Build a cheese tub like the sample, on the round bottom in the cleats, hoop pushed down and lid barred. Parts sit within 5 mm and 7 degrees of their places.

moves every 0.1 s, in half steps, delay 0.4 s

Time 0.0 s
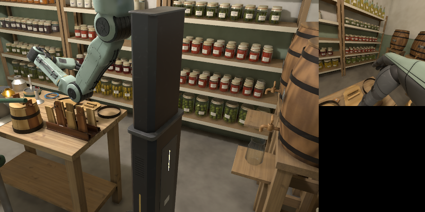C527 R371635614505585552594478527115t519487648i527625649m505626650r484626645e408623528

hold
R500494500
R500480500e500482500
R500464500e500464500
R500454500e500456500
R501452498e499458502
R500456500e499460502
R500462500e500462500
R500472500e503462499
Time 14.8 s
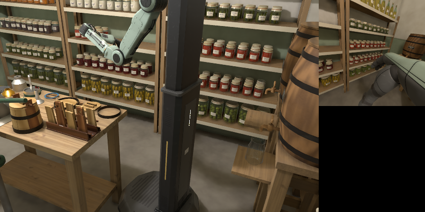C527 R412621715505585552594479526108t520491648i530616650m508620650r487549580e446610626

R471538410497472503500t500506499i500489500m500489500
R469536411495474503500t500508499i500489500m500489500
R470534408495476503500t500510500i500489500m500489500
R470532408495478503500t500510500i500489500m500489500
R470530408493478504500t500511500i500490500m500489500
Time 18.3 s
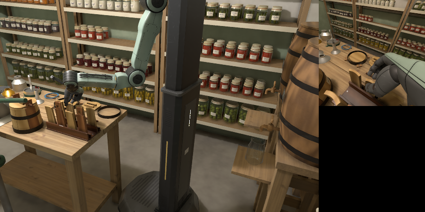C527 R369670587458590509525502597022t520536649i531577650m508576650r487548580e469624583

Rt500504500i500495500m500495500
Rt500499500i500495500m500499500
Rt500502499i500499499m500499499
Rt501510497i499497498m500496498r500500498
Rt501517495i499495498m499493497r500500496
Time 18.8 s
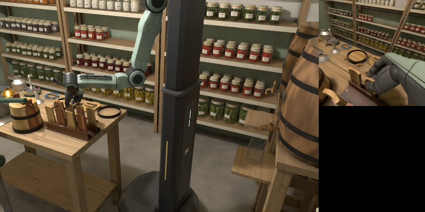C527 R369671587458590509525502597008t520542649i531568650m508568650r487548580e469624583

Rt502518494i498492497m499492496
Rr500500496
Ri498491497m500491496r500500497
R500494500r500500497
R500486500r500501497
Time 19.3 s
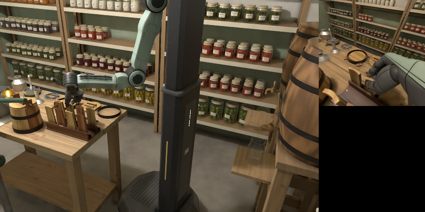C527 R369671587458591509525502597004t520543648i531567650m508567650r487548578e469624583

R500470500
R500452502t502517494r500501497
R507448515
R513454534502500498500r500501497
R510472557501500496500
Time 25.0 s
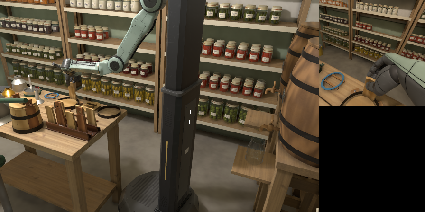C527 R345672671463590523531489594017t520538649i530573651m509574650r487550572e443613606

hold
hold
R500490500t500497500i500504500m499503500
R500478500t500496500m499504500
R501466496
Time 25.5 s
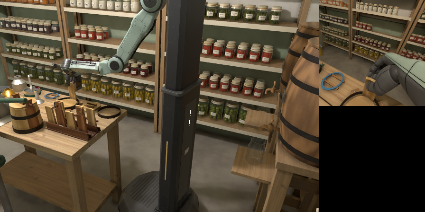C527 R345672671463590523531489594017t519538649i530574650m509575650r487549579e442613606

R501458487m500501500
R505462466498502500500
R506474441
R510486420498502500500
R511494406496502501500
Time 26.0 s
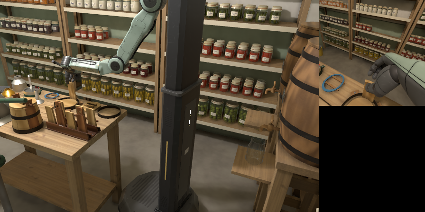C527 R345667670463590523531489594024t519534649i531578650m508578650r487549579e443613605

R510496402496502501500
R512498401496502501500
R512498401496504501500
R512500401496504501500
R510500402
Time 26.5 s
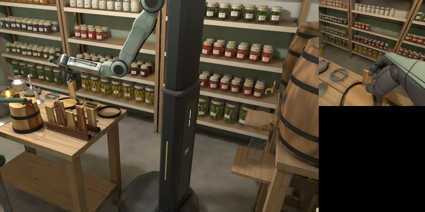C527 R347661650462590521533491594024t519534649i531578650m508578650r487549579e447616599

R509500400496502501500
R509500400496504501500
R509502400
R510508402498504498500
R509510410
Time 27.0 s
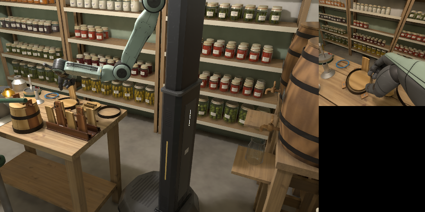C527 R350661623462590520535494593024t519534649i531578650m508578650r487549579e451618590

R506510431498502500500
R503508454
R502504479
R501500496500500498500
hold
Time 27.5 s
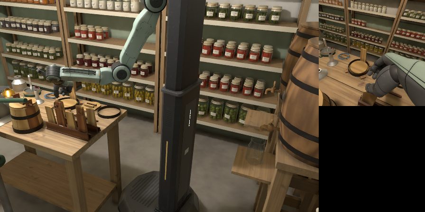C527 R353662597462590521539495592024t519534649i531578650m508578650r487549579e449617580

hold
R500510500
R502520500498500500500
R502530502
R502536502t500502500m500498500
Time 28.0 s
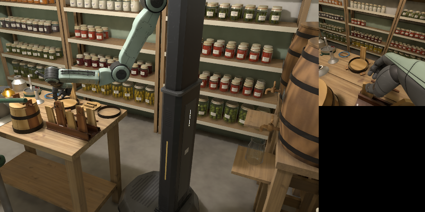C527 R354663593462590521539495592024t519534649i531578650m508578650r487549579e449616578

R500532500t500505500i500496500m500495500
R500522498m500495500
R500510500t500505500i500496500m500495500
Rt500504500i500496500m500495500
Rt500504500i500496500m500495500
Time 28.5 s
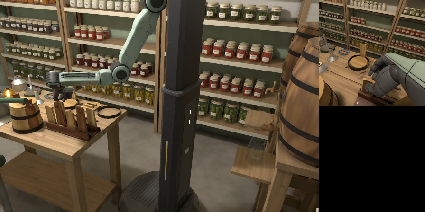C527 R354670593462590520539496592023t519535649i531578650m508577650r487549579e449616578

Rt500504500i500496500m500495500
Rt500504500i500496500m500495500
Rt500499500i500496500m500499500
Rt500499500i500496500
Ri500495500
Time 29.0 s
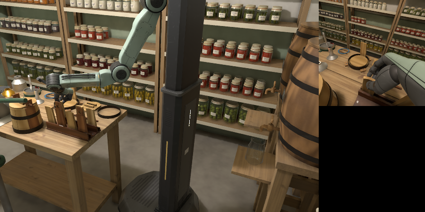C527 R354672593462590520539496592008t519542649i531571650m508569650r487549579e449616578

Rt500502499i500499500m500498499
Rt501510497i499498499m500495498r500500499
Rt501516495i499495498m500493497r500500496
Rt502519494i498492497m499491496
R500494500r500500496
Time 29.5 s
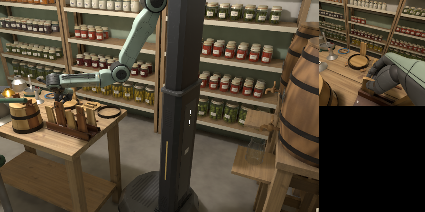C527 R354672593462590520539496592006t519541649i531566650m508567650r487549579e449616578

R500486500r500500497
R500468500r500500497
R498448502r500501497
R494446522500494500500
R488458548500486500500r500501497
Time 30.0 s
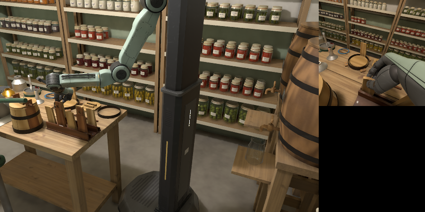C527 R354671593462590520539496592003t519544648i530566650m508566650r487549575e449616578

R481478576502478500500
R473494596502470502500r500501497
R472504606502466502500
R472506608504466501500
R472506606504466501500
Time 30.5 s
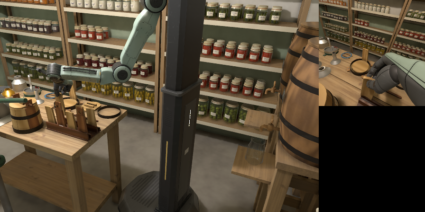C527 R352659600461591517532496595002t519544648i530566650m508566650r487550570e450617581

R471506604502466502500
R470506607502468502500
R470506609502468502500
R470508607503466503500
R471508602503468503500
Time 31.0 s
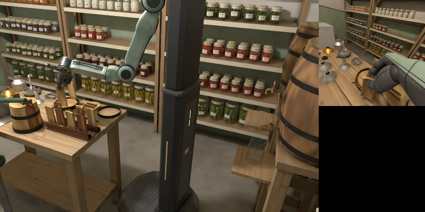C527 R344661628458591506501494600002t519544648i530566650m508566650r487551568e457621592

R479508582502474502500
R483506557500482502500
R492504530500490502500
hold
R500500500
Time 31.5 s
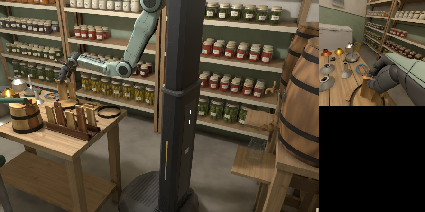C527 R336663656458591494470493595002t519544648i530566650m508566650r487551568e455619604

hold
hold
R499504506500498500500
R497510517502494500500
R497512523502490502500t501516495i499491497r500501499
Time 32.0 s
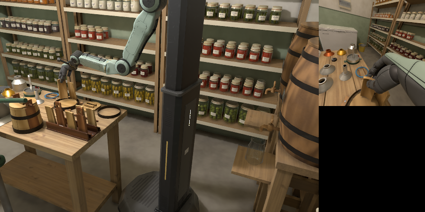C527 R334663662458590491464492593002t519545648i530566650m508566650r487551568e453618608

R498514527502488502500
R496512521
R497508513502498502500
R497504507503502503500
R497502507503504503500
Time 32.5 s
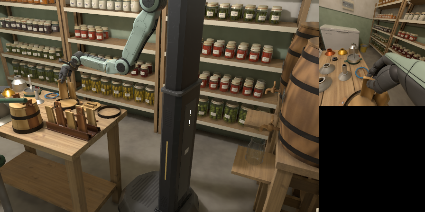C527 R333666665458590490459491591002t519544648i531566650m508566650r487551567e452617610

R498502509504504501500
R499504506504506501500
R501510504502508500500
R503512503500510498500
R505512503500512498500
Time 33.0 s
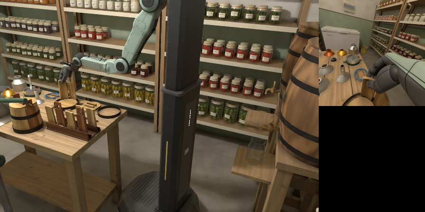C527 R333668669457590492459488590002t519544649i531566650m508566650r487552567e451616612

R506514501500512500500
R506514501500508500500
R504510499
R500506500
R500502500
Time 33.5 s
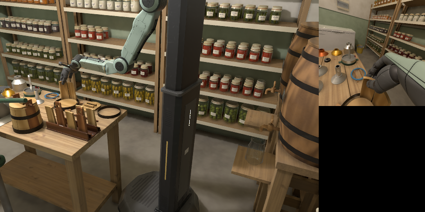C527 R333671670457590497467488594002t519545649i531566650m508566650r487552567e450616611

hold
Ri498491496
Rt501514495m500492496
Rt500506498i499496498m500496498
Rt500499500i500500501m499500500
Ri500501500m499501500
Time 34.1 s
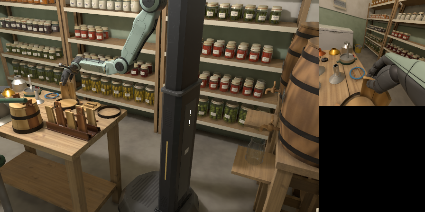C527 R334672670457590498469488594002t519545649i531566650m508566650r487552567e450616611

Ri500501500m500501500
Rt501500500i500501500m500501500
Rt500498500i500502500m500502500
Rt500494500i500507500m500507500r500499502
Rt500494500r500498506
Rt500497500r500497509
Rm501501500r500498508
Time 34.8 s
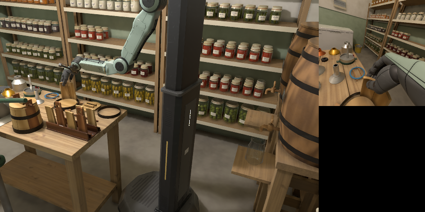C527 R334672670457590498469488594006t519543649i531568650m507568650r487552567e450616611

Rt500501500r500499506
hold
Rr500500502
hold
Rr500500501
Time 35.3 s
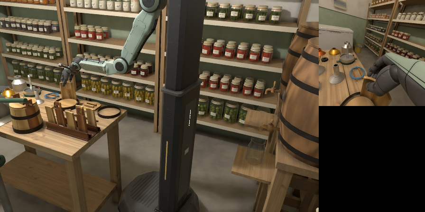C527 R334672670457590498469488594018t519537649i531575650m508575650r487548576e450616611

R500494500t500497500i499503500m500503500
R500484500t500496500
R502468498500502500500
R502454491
R506452472498506500500
R513460448498510502500
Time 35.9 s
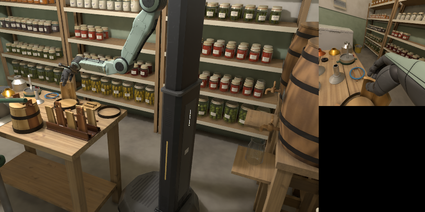C527 R334672670457590498469488594021t519536649i531576650m508576650r487548580e450616611

R521470424498514502500
R525478407497518503500
R527480398495520505500
R528482394495520505500
R528484394495520503500
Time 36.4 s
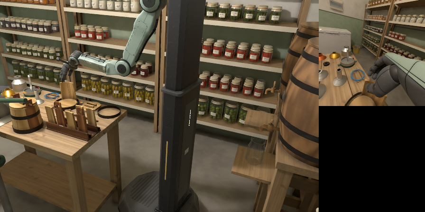C527 R336661662456590500475488596025t519534649i530578650m508578650r487548580e453618607

R528486394495520503500
R528486394495520505500
R528488394495520505500
R526488394495520503500
R526488394495520503500
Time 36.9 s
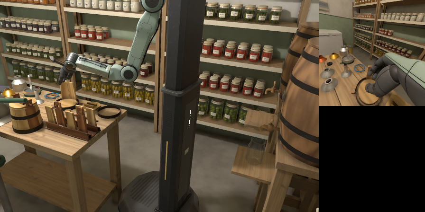C527 R344655634452587505494491599025t519534649i530578650m508578650r487548580e461622596

R526488394495520505500
R528490394493520506500
R528494394493520506500
R528498394495520503500
R527502396497520503500
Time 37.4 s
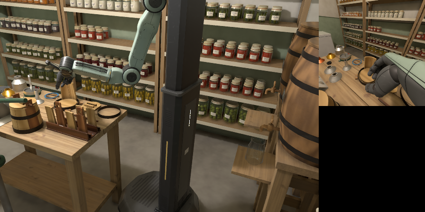C527 R352651606449585511514495599025t519534649i530578650m508578650r487548580e463623587

R525508398497520505500
R521510416497516505500
R514508442497510503500
R508506472
R502502491498502498500
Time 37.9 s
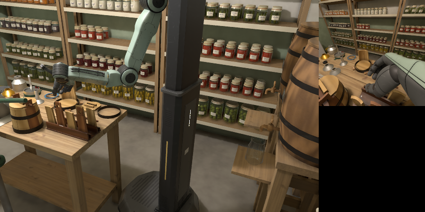C527 R359650577447583519533500594025t519534649i530578650m508578650r487548580e459620576

hold
hold
R502510498500498500500
R503522497
R503534497
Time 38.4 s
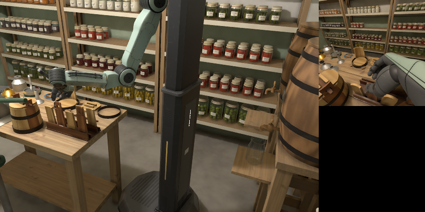C527 R362651567447582521540503592025t519534649i530578650m508578650r487548580e456618570

R503540497t500503500i500497500m500497500
R504534499t500506500i500493500m500494500
R502524500t500506500m500494500
R502512500t500505500i500493499m500494499
Rt500505500i500493499m500494499
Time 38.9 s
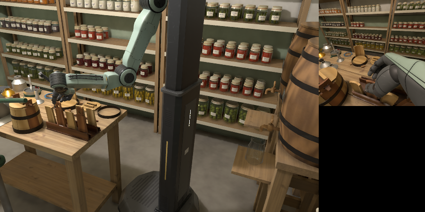C527 R363657566446582521539502592024t519534649i530578650m508578650r487548580e457618570

Rt500505500i500494500m500494500
Rt500505500i500495500m500495500
Rt500504499i500499499m500499499
Rt501511496i499496498m499497497r500500498
Rt502517494i498494497m499494496r500500496
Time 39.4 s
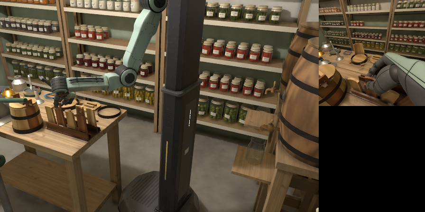C527 R363661566446582521539503592007t519542649i530567650m508568650r487548580e458618570

Rt502517494i498492497m499492496
Rt502517494i498491496m499491496r500500496
Rr500500497
Ri499491497r500500497
Rr500501497
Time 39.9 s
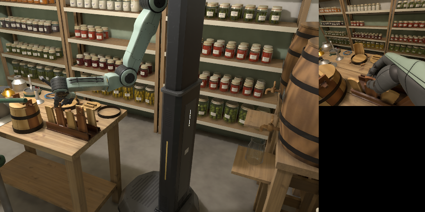C527 R363661566446582521539503592003t519544648i530566650m508567649r487548577e458618570

R498492500
R496482501r500501497
R495464503
R494448509500498500500r500501497
R498444527502494498500
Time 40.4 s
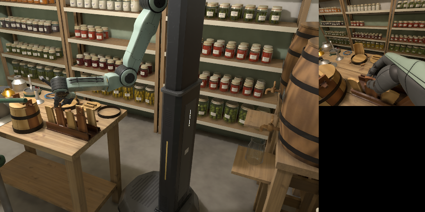C527 R363661566447582521539502592003t519544648i531566650m508567649r487549572e458618570

R506450548505490497500
R515462570507482494500r500502499
R518476584509476492500
R511484588507472494500
R500488584505468497500
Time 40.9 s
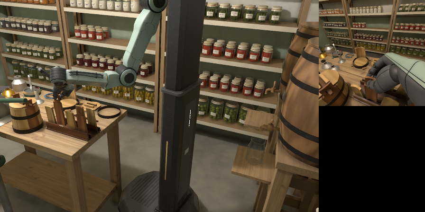C527 R362649570447582519536501593003t519544648i531566650m508567649r487550568e457618571

R485494575505466497500
R476498569504468499500
R468500562500468502500
R463504559500466502500
R461508557500466502500
